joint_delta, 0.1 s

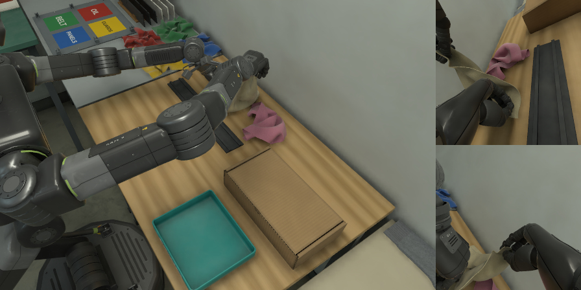R joints 110 16 -119 64 82 -17 37, 726 -19 161, 37 21 -91, 78 46 42, 0, tips 17 48 121, 27 55 126, 4 52 124, -13 48 122, -28 50 110. L joints 73 13 -56 53 72 -63 -26, 655 46 15, 1 -2 -100, -58 81 -2, 0, tips 13 -49 120, 20 -55 124, 4 -55 123, -12 -52 122, -27 -54 109. Torso joints 257. Base. Camera 152 -715 841, 35 55 -76, 84 -54 0

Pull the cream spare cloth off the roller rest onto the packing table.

R501501500502497500503500t502522488i493483492m501493497r500500500l500500500 L505506502513497494514500t504494497i500507497m500502500r500502500l500501500 B500500500
